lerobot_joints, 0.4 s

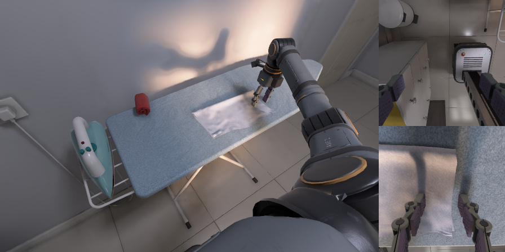R joints 28 55 61 48 -100 -20, 464 -606 897, 0 2 -100, -6 -100 -2, 51. L joints 0 137 117 134 -71 19, 401 338 1132, 0 0 -100, 0 -100 0, 106. Torso joints 707. Camera 117 -39 1436, 55 -33 -77, -52 -85 0
{"right_j1.pos": 28.4, "right_j2.pos": 54.9, "right_j3.pos": 60.6, "right_j4.pos": 47.9, "right_j5.pos": -99.7, "right_j6.pos": -20.2, "right_grip.pos": 48, "left_j1.pos": 0.4, "left_j2.pos": 137.2, "left_j3.pos": 117.1, "left_j4.pos": 134.0, "left_j5.pos": -70.8, "left_j6.pos": 19.1, "left_grip.pos": 100, "t1.pos": 706.7}

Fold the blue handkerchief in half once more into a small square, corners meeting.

{"right_j1.pos": 27.0, "right_j2.pos": 54.8, "right_j3.pos": 62.1, "right_j4.pos": 49.1, "right_j5.pos": -99.6, "right_j6.pos": -18.9, "right_grip.pos": 28, "left_j1.pos": 0.1, "left_j2.pos": 137.8, "left_j3.pos": 116.8, "left_j4.pos": 134.5, "left_j5.pos": -70.6, "left_j6.pos": 18.8, "left_grip.pos": 100, "t1.pos": 706.2}
